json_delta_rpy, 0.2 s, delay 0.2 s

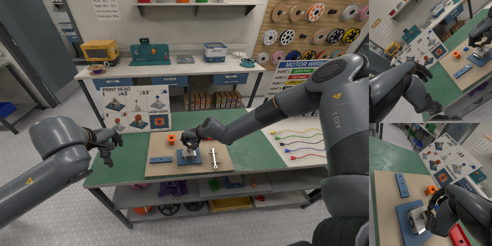R 578 -143 103, 0 1 -100, 86 51 1, 0, tips 16 33 108, 24 53 109, 6 44 67, -13 40 60. L 482 157 263, 0 0 -100, -99 15 0, 69, tips 17 -4 124, 27 -89 125, 6 -90 125, -13 -40 66. Camera 131 -20 667, 73 -17 -66, -22 -98 0

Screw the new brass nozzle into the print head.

{"right": {"position": {"x": -3.2, "y": -1.7, "z": -0.2}, "rotation": {"roll": -0.2, "pitch": 0.6, "yaw": -25.2}, "thumb": {"thumb_x": 0.9, "thumb_y": 0.4, "thumb_z": -0.7}, "middle": {"middle_x": 0.0, "middle_y": 0.0, "middle_z": -1.0}}, "left": {"position": {"x": -0.2, "y": 0.6, "z": 0.0}}}
